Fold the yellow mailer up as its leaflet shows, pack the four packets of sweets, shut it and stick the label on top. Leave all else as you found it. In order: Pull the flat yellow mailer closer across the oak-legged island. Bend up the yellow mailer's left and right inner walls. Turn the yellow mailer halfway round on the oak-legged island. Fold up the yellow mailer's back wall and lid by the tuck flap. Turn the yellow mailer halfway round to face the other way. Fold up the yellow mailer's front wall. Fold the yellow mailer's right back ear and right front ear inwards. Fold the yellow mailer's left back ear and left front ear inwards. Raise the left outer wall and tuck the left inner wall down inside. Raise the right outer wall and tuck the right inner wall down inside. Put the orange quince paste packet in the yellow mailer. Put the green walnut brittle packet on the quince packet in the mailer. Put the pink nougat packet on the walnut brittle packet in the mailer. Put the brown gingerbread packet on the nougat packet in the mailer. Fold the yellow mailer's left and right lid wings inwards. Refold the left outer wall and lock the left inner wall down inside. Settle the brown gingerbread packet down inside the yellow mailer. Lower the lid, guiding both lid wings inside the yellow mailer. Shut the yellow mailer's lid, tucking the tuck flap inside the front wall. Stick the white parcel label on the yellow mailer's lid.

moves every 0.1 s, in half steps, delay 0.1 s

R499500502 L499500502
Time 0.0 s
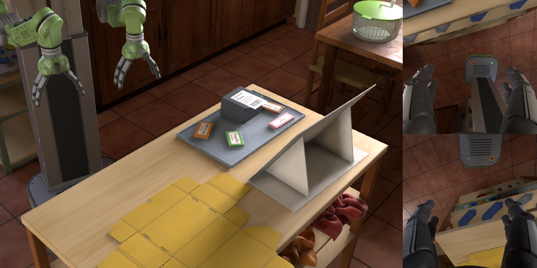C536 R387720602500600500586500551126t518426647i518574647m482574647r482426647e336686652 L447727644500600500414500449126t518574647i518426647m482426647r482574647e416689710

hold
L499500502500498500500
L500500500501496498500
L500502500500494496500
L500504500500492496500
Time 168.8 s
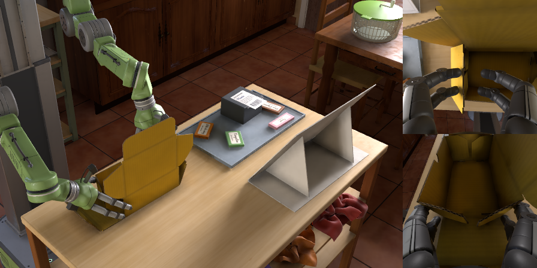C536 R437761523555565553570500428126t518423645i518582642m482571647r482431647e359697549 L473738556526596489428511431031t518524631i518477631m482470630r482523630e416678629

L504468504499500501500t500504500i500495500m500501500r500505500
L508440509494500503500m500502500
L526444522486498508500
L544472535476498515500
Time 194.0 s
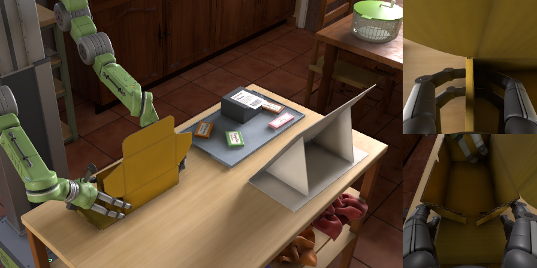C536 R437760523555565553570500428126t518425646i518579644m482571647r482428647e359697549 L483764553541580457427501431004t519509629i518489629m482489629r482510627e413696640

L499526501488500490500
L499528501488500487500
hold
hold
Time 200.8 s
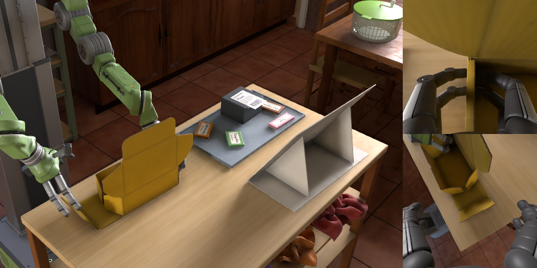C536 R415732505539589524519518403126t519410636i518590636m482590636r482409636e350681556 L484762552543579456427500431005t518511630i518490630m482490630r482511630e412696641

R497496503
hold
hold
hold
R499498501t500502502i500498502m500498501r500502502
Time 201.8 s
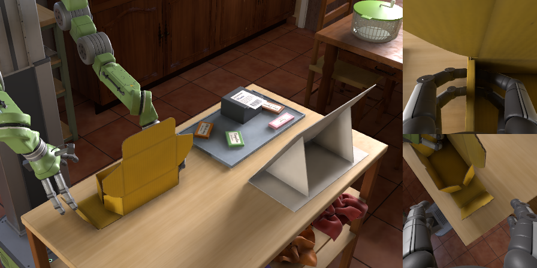C536 R415732505536590523516518403126t519423645i518578644m482578645r482422645e350680556 L484762552542579456427500431005t518511630i518490630m482490630r482511630e412696641

hold
hold
R499502501501508501500t500503499i500496500m500496500r500503500
R497506500503514503500t500508499i500491500m500491500r500509500
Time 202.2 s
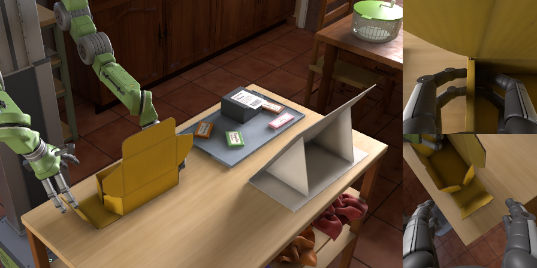C536 R415732505536590522513519403126t519428647i518572647m482572647r482428647e350680556 L484762552542579456427500431005t518511630i518490630m482490630r482511630e412696641

R497508500504516502500t500511500i500488500m500488500r500512500
R497508500504516502500t500511500i500488500m500488500r500511500
R497508500506516503500t500508500i500488500m500488500r500511500
R497508500506516503500t500506500i500488500m500488500r500511500
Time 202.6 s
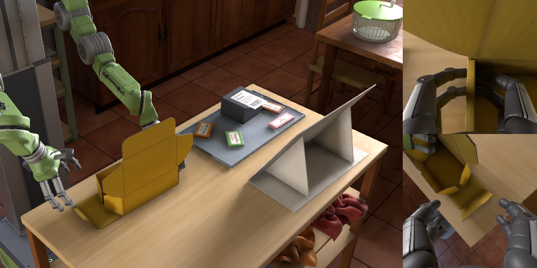C536 R414734504537590521501523403099t519441647i518557647m482557647r482442647e350681557 L484762552542579456427500431005t518511630i518490630m482490630r482511630e412696641

R497506500504516502500t500505500i500488500m500488500r500511500
R497506500504516502500t500506500i500488498m500488498r500511500
R499506499504516504500t500507500i500488494m500488494r500511496
R496508498504516504500t500508500i500487488m500487488r500512491
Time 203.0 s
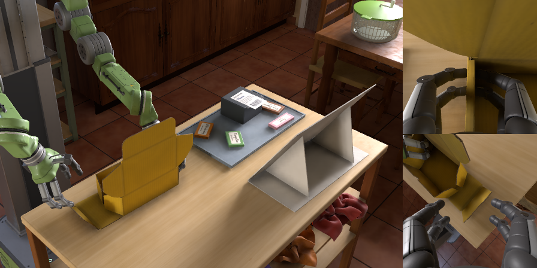C536 R414736504538590520488526404075t519449647i518541643m482541643r482457645e349681557 L484762552543579456427500431005t518511630i518490630m482490630r482511630e412696641

R497508500504516502500t500509499i500487486m500488486r500512486
R497508500504516502500t500509495i500489490m500489490r500511488
R497508500506516503500t500509491i500495495m500495495r500510492
R497508500506516503500t500509489i500498499m500497499r500503497
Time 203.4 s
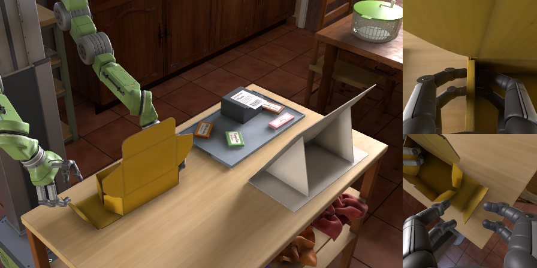C536 R414738503538590519477530407051t518461640i518529631m482529631r482471631e349681557 L484762552542579456427500431005t518511630i518490630m482490630r482511630e412696641

R499508499504516502500t500512489i500497500m500497500r500503499
R496508498503516503500t500510493m500497500r500503500
R496506498504516504500t500506498i500499499m500499499r500502499
R497506500504516502500t500499503i500493497m500492497r500508497
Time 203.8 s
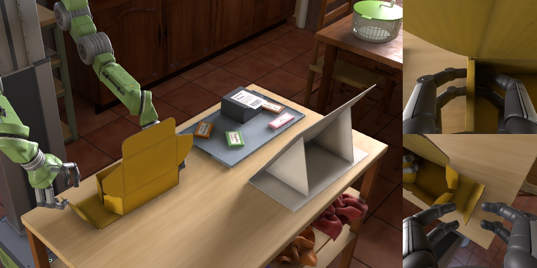C536 R413740502539591517465532412038t518472632i518526630m482526630r482474630e349682558 L484762552542579456427500431005t518511630i518490630m482490630r482511630e412696641

R497508500504516502500t500494502i500499500m500499500r500501500
R497508500506518503500t500500498i500501501m500501501
R499506499506518503500
R499508499503516503500
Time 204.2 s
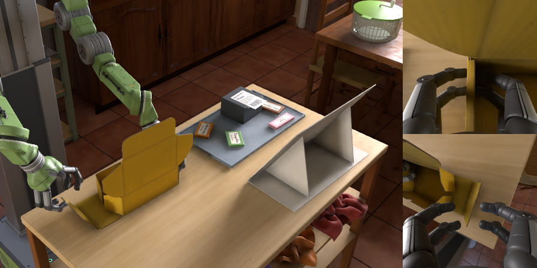C536 R413742502539591516455534418039t518470632i518526631m482525631r482475631e348682558 L484762552542579456427500431005t518511630i518490630m482490630r482511630e412696641

R497508500503516503500t500502499
R497508500506516503500t500503500
R497508500506516503500
R496506498504516502500t500502500
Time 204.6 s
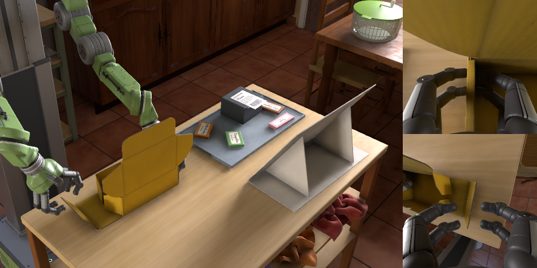C536 R413744501539591515444536425037t518474631i518526631m482526631r482475631e348682558 L484762552542579456427500431005t518511630i518490630m482490630r482511630e412696641

R497506500504516502500
R497508500503516503500
R497508500504516504500
R499508501506514503500t500502500i500497500m500497500r500503500
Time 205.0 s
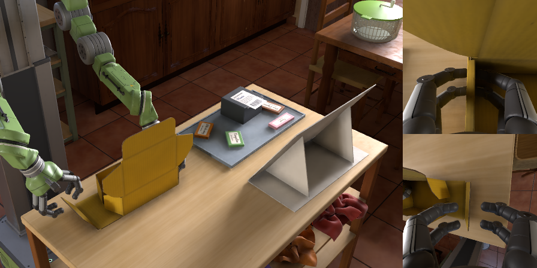C536 R412746501539591513435537434036t518474631i518526631m482526631r482475631e348682559 L484762552542579456427500431005t518511630i518490630m482490630r482511630e412696641

R505518506503510500500t500505500i500495500m500495500r500505500
R512530513500504500500i500495500m500495500r500505500
R514534517i500495500m500495500r500504500
R516534517t500502500
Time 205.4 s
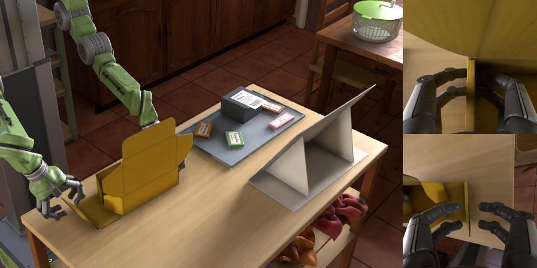C536 R415751503539591513432538437026t518479631i518521631m482521631r482479631e349684559 L484762552542579456427500431005t518511630i518490630m482490630r482511630e412696641

R516534517t500500499i500499500m500499500r500501500
R515530516t500501498i500496498m500496498r500505498
R507518510t500501500i500499500m500499500r500501500
R501506504t500501500i500497499m500497499r500503499
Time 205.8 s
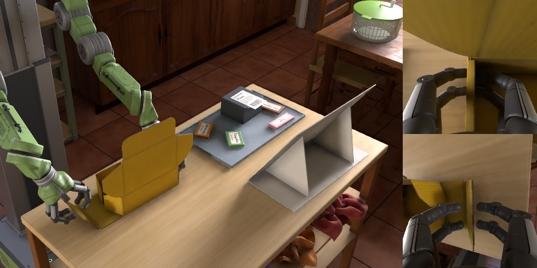C536 R418758505538591513432537437022t518480630i518518630m482518630r482483630e350687560 L484762552542579456427500431005t518511630i518490630m482490630r482511630e412696641

Rt500501501i500501501m500501501r500498501
Rt500502501i500498501m500498501r500502501
Rt500505501i500496501m500496501r500504501
Rt500505500i500495500m500495500
Rt500505500i500495500m500495500r500505500
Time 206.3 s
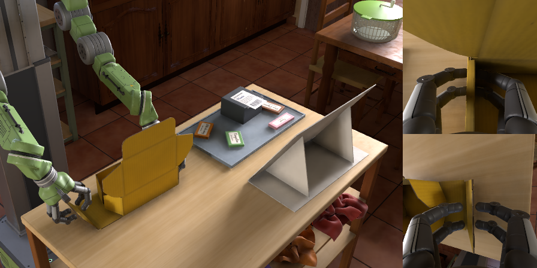C536 R418758505539591513432537437014t518485631i518515631m482514631r482485631e350687560 L484762552542579456427500431005t518511630i518490630m482490630r482511630e412696641

Rt500504500i500495500m500495500r500505500
Rt500503500i500495500m500495500r500505500
Rt500504500i500495500m500495500r500505500
Rt500504500i500494500m500495500r500505500
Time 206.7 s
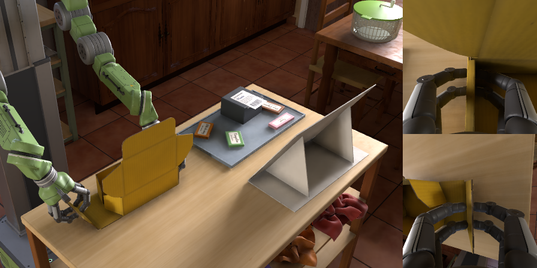C536 R418758505539591513432537437004t518489631i518509631m482509631r482491631e350687560 L484762552542579456427500431005t518511630i518490630m482490630r482511630e412696641

Rt500504500i500499500m500495500r500503500
Rt500505499m500500499r500500499
Rt500502498i500495497m500495497r500506497
Rt500507494i500485491m500487491r500514491
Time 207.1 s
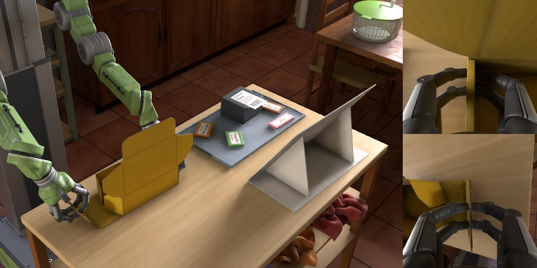C536 R418758505539591513432537437000t518493631i518509632m482508632r482491631e350687560 L484762552542579456427500431005t518511630i518490630m482490630r482511630e412696641

Rt500511491i500478485m500479485r500520486
Rt500513490i500478483m500478483r500523483
Ri500479484m500479484
hold
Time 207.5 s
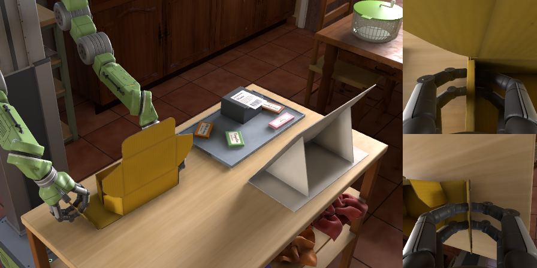C536 R418758506539591513432538437000t519493630i518506630m482506630r482492631e350687560 L484762552542579456427500431005t518511630i518491630m482490630r482511630e412696641

hold
R504478507491500505500
R511456514484500512500
R516448520483500514500
R522452523484500512500 Lt501488492i499520486m499521486r499479487
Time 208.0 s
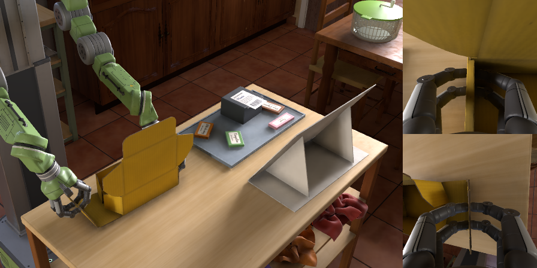C536 R420751508533594505430528434000t519493630i518506630m482506630r482492631e350684564 L484762552543579455428500431005t518511630i518490630m482491630r482511630e412696641

R529454528486502511500 Li499521486m499521485r499479486
R533458532484502509500 L496500501i499521485m499521485r499479486
R537462534486500508500 Li499522484m499521484r499479486
R540466536486500508500m500478485r500521484 Li499522484m499521484r499479486
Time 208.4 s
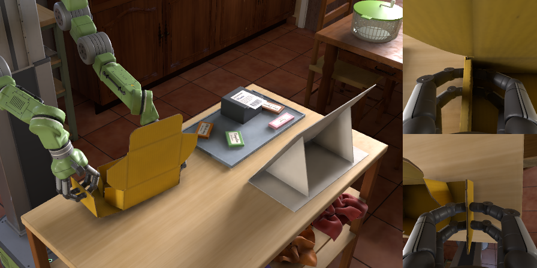C536 R425743513523597493428513432000t519491632i518507631m482508630r482492631e352682568 L484762552542579455428500431005t519509629i518489631m482490631r482511630e412696641

R544472538487502507500
R547476541487502507500t500516487i500479485m500477487
R548482542487502507500 Lt500490493i499523484m499521484r499479487
R551486545486502505500t500518484i500480486m500477489 Lt500491494i499524484m499522484r499479487
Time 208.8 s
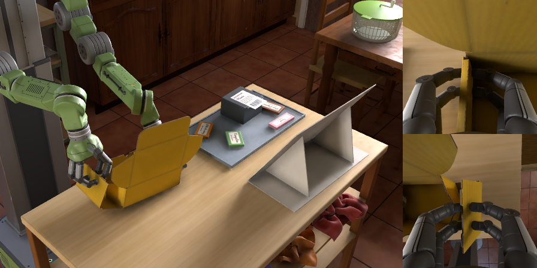C536 R432738520514597483428498431002t518488635i518506630m482511627r482491632e357680571 L485762553542579455428499431005t519508629i518487631m482490631r482511630e412696641

R552492547487504504500i500479485m500475488r500523481 Lt500491492m500522484
R551496545489504503500t500515488i500488493m500480493r500518486 Lt499492493
R539498532t500505497i500506507m500491502r500505497 Li500526481
R514500509496504496500t500497501i500516513m500509510r500496502 Li500523484m500521484r500479485
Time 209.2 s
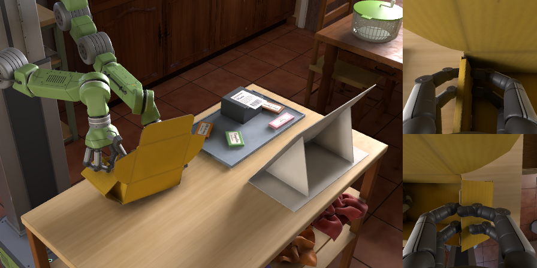C536 R441738528508597476429489431000t518489635i518489617m482497614r482495631e364679572 L484761552542579455428499431005t518508628i518488632m482490631r482511630e412696641

Rt500496500i500516511m500512511r500495501 Lt500490493
Rt500497499i500513509m500513510r500496500 Li500522485
Rt500498498i500508504m500510508r500497499
Rt500495498i500508502m500511506r500493498
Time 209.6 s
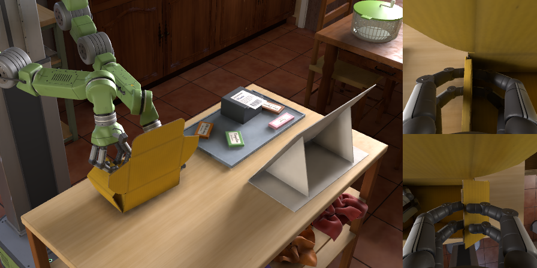C536 R441737527510596475427490432005t518484636i518505628m482510625r482489633e364679573 L484762552542579455427500431004t518510629i518490631m482490631r482510630e412696641

Rt500492497i500513502m500516505r500489498 Lt501488492i500519487m500520486
Rt500493496i500515501m500515503r500489498
Ri500512501m500509502
Rt500499498m500502501
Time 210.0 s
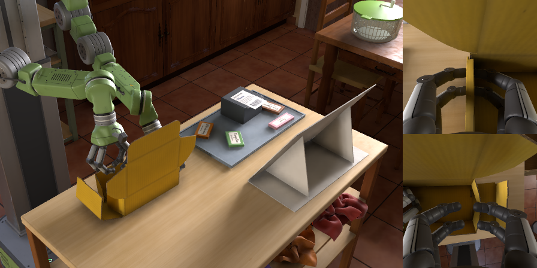C536 R441737527510596475427490432025t518477632i518518630m482524630r482479631e363680573 L484762552542579456427500431004t519510629i518490631m482490631r482510630e412696641

Rm500498501
Rt500501499m500497500
Rm500498500
R497494500t500498500i500503501m500501500r500498500 Lt499487491i500519488r500479484
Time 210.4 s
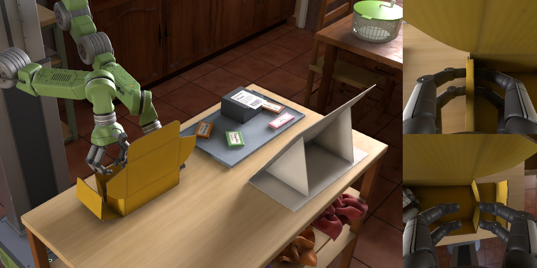C536 R441737527510596475427490432030t518477631i518522630m482524630r482477631e363680573 L484762552543579456427501431004t519510629i518490631m482490631r482510630e412696641

R494466497500500497500t500495500i500506501m500504500r500495500
R489438491503500494500i500505500
R474448472508502485500m500503500
R462474454512502475500
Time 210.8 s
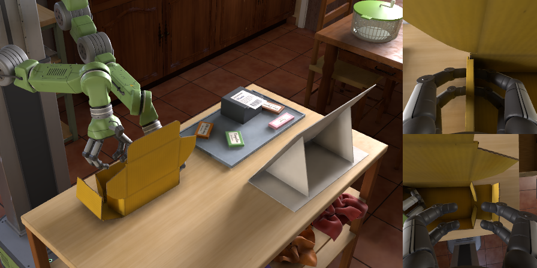C536 R438728523518596478426498432039t518472631i518528630m482527631r482472631e360678572 L484762552543579455427500431004t518510629i518490631m482490631r482510630e412696641

R453492445515502469500
R452496443514502468500
R453500445514502468500 Lt500487490i500518489m500520487
R456502448514502468500
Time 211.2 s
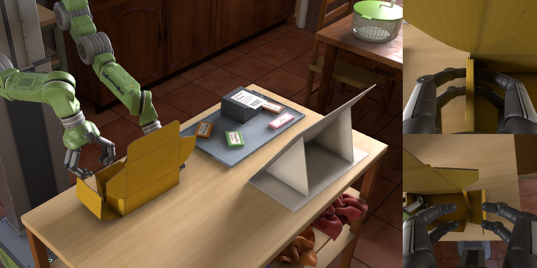C536 R430727513538592487428520434040t518472631i518528630m482528631r482472631e349684571 L484762552543579456427501431004t518510629i518490631m482490631r482510630e412696641

R463510455512502469500
R470518462512504469500
R478528471512506469500
R488538478511506468500
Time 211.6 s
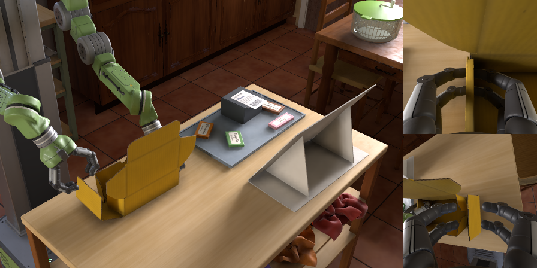C536 R424731504558581494433543439040t518472631i518528630m482528631r482472631e343689570 L484762552543579456427501431004t519510629i518490631m482490631r482510630e412696641

R492542483511508468500
R491544484512508466500 Lt500487489i499518490r500479483
R492548486514508468500
R498554486512510469500
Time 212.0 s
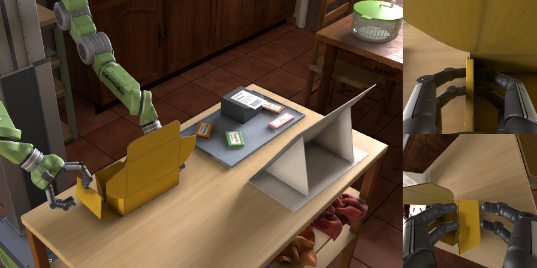C536 R423742500577564498444565449040t518472631i518528630m482528631r482472631e340695570 L484762552543579456427501431004t519510629i518490631m482490631r482510630e412696641

R504566493511510471500
R509572497509510472500
R506548500508508482500
R501516501
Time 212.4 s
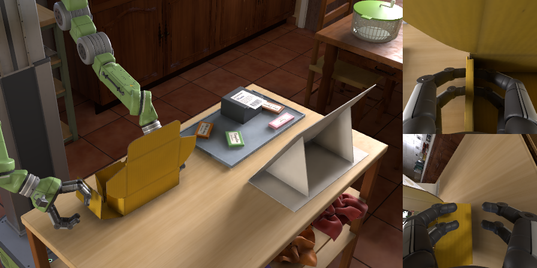C536 R425753499586551497453577456040t518472631i518528630m482528631r482472631e339702569 L484762552543579456427501431004t519510629i518490631m482490631r482510630e412696641

Lr499478482
Li499517491m499519488
hold
hold
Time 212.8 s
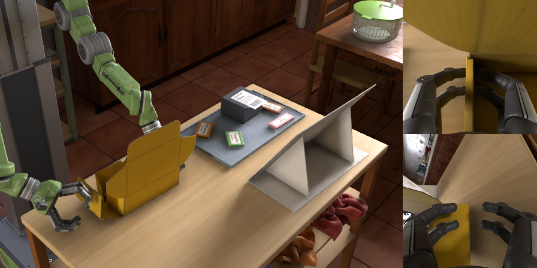C536 R425753499586551496453577457040t518472631i518528630m482528631r482472631e339702569 L484762552543579456427501431004t519510629i518489631m482490631r482510630e412696641

R517504512500498500500
R531506521500496500500
R535496525
R532484525
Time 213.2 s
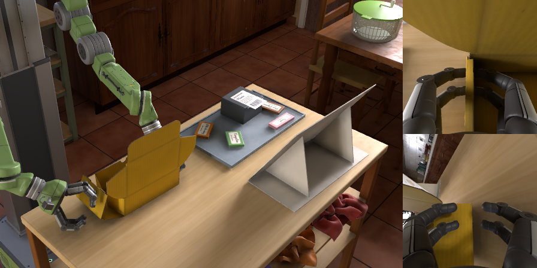C536 R431753503586551498454577456040t518472631i518528630m482528631r482472631e340702569 L484762552543579456427501431004t519510629i518489631m482490631r482510630e412696641

R529478528
R527476529
R530478532497498500500
R532484533
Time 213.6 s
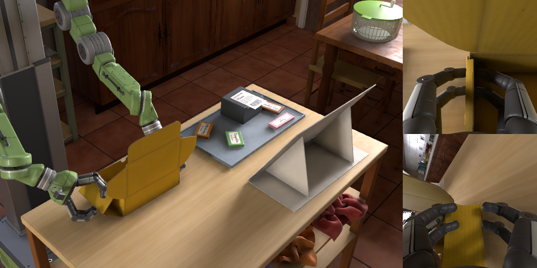C536 R438749509586551498454576455040t518472631i518528630m482529631r482472631e341701572 L484762552543579456427501431004t519510629i518489631m482490631r482510630e412696641

R532490533499500501500 Lt500486488i499517492r499478481
R532496533497500503500
R533500535496500504500
R530500532494500505500m500498500
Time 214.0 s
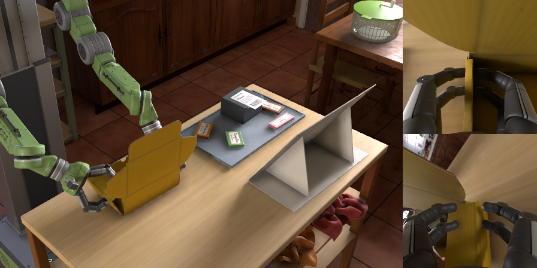C536 R444748515585553497452574453040t518472631i518528630m482529631r482471631e341701574 L484762552543579456427501431005t520510628i518489632m482489631r482510630e412696641

R519500523490500510500r500501499
R510502513485500514500
R504504507484500515500m500498500
R504504507484500515500t500501500i500499500
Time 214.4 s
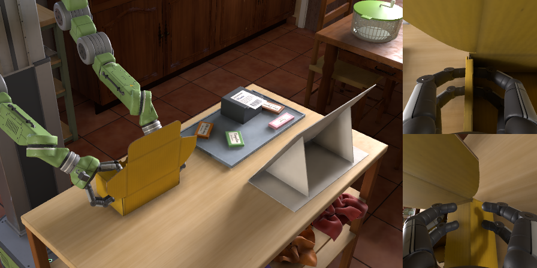C536 R447749518579560492445564446040t518472631i518528630m482529631r482472630e342699576 L484762552543579456427501431005t520510628i518489632m482489631r482510630e412696641

R504504507484502518500i500500501r500500501
R503506506484502518500i500500501m500499500
R503508506483500516500t500502500i500497499m500496499r500503500
R501510504483500516500t500503499i500494498m500494498r500506498
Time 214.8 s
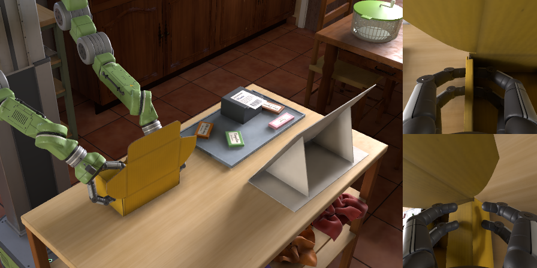C536 R447750518571568483438550439038t518473631i518527631m482528631r482472631e343697577 L484762552543579456427501431005t520510628i518489632m482489631r482510630e412696641

R501508504484500518500
R501508504484500518500
R500508503483500516500
R500512503483500516500i500499499m500496499
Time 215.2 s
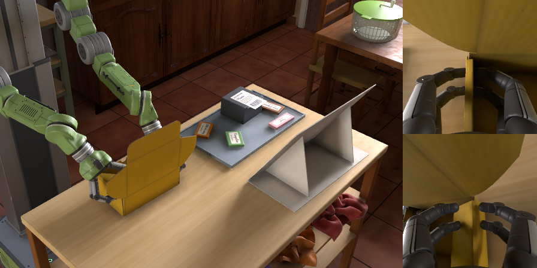C536 R448752518561575473432532433031t518475630i518522629m482525629r482477629e345696577 L484762552543579456427501431005t520510628i518489632m482489631r482510630e412696641

R500514503484502518500t500503499i500496499m500494499r500504499
R500514503484502518500t500504499i500495499m500493499r500505499
R499516501485500517500t500505499i500494499m500492498r500507499
R499518501487500515500t500505499i500495499m500491498r500507499 Li500517493m500520489r500479481
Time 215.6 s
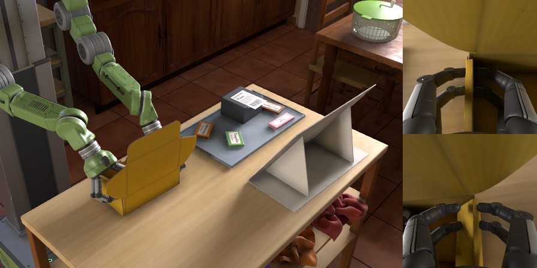C536 R447755518553578465429517431023t518479629i518518628m482522629r482480628e348696577 L484762552543579456427501431005t520510628i518489632m482489631r482510630e412696641

R498520504487500512500t500505499i500494498m500491497r500507498
R500522503488500511500t500502500i500497499m500494499r500503500
R500524503491500508500i500496499m500495499r500502500
R500524503493500507500t500498501i500499500m500498500r500499501
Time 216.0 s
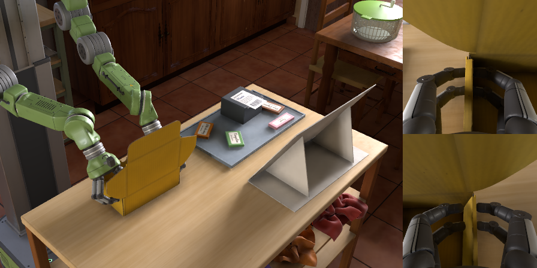C536 R447758518546579459429505430018t518483628i518517628m482518628r482484628e350697577 L484762552543579456427501431005t520510628i518489632m482489631r482509630e412696641

R498524504496500507500i500498500m500498500r500501500
R497524503496500507500i500498500r500501500
R499518501i500498500m500498500r500501500
R499510501
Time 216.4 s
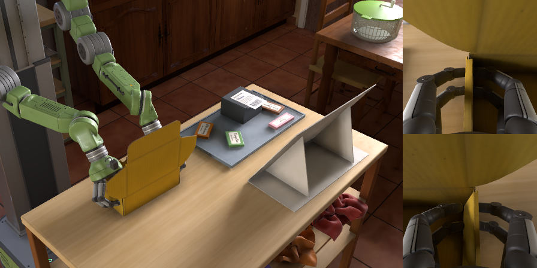C536 R447762518543579456429500430021t518481629i518518628m482518628r482482628e351698577 L484762552543579456427501431005t520510628i518489632m482489631r482509630e412696641

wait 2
R496506501t500502499i500495499m500496499r500504499
R493508501501500501500t500503498i500493497m500493497r500506497 L500498500
R490510501503500503500t500503498i500493497r500507497
R487510501t500502499i500494498m500494498 L501498501
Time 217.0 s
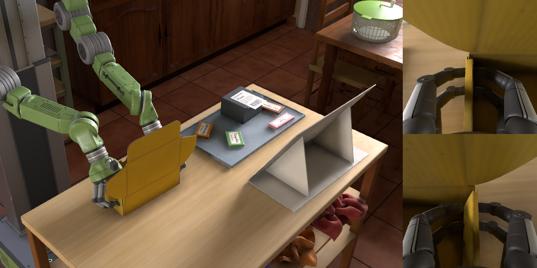C536 R446762518543580457428500430016t518484627i518516627m482516627r482482628e351698577 L484762552543579456427501432005t520510628i518489632m482489631r482509630e412696641

R487510501503500503500m500496499r500506497
R487510501501500504500t500499501i500497500m500498500r500505498 L500498503
R490510501501500504500i500499500m500499500r500504498
Rt500498503i500504504m500504504r500500502
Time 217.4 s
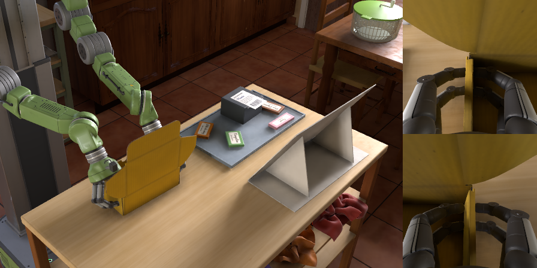C536 R446763518541581458428500431014t518484628i518514627m482514627r482482629e351697577 L484762553543579456427501432005t520510628i518489632m482489631r482509630e412696641

Ri500505505m500505505r500500503 Lt498486487i501516492m501520489r501479480
Rt500502502r500498502
Rt500505501i500501501m500502501
Rt500505500i500500499m500500499
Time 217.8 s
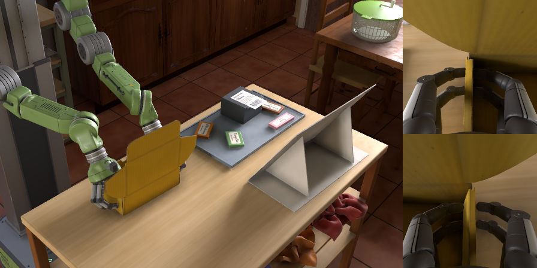C536 R445763518540581458428500430017t518485631i518518632m482519632r482480631e352697577 L484762553543579455427501432004t518509627i518489632m482489632r482509629e412696641

Rt500502499i500495497m500495497r500505498
Rt500507495i500487493m500486493r500513494
Rt500512492i500480489m500480489r500520489
Rt500513492i500481489m500481489r500520488
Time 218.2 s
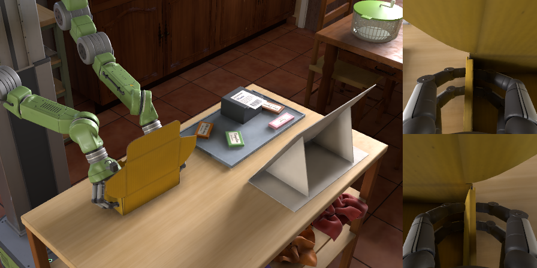C536 R445763518540582458428499431008t518488629i518512628m482512628r482486629e352697576 L484762553543579456427501431004t518509627i518489632m482489632r482509629e412696641

Rm500484490r500516490
Rt500509494i500485491m500486492r500513492
hold
hold
Rm500486491
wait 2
R497506503497498497500
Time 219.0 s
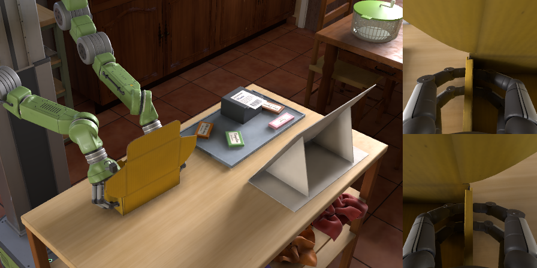C536 R445764518540581458428499431005t518490629i518510628m482510627r482489628e351697577 L484762553543579456427501431004t518509627i518489632m482489632r482509629e412696641

R497508503495498494500
R497510503495500494500
R496514501495500494500
R496518501493500493500 L500500500
